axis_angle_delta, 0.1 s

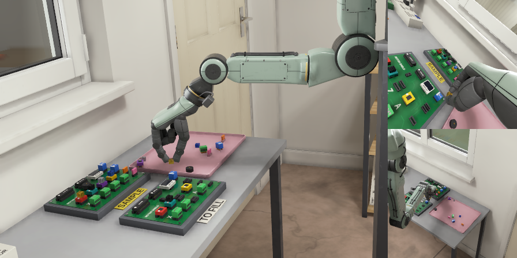R 402 328 84, 3 2 -100, 71 70 4, 0, tips 20 43 148, 21 71 149, 8 54 76, -14 51 68. Camera -623 1045 576, 75 -58 -32, -64 -77 -9

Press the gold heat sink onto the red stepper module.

position: -3.3 3.2 -0.1; rotation: 0.05 0.06 -1.00 5.5; thumb: 0.1 0.8 -0.2; index: 0.1 -0.8 -0.2; middle: 0.0 0.0 0.0; ring: 0.0 0.0 -0.1
